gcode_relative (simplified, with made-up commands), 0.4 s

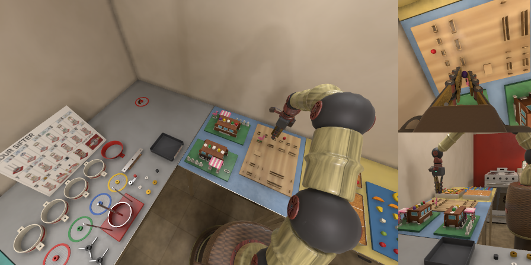R 693 -122 134, 0 -1 -100, -89 46 -1, 16. Base. Camera 52 205 935, 57 12 -81, 21 -98 0

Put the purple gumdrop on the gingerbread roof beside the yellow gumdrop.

G91 G1 X-44.3 Y82.1 Z18.6 A-0.1 B-0.3 C-1.1 S12.4
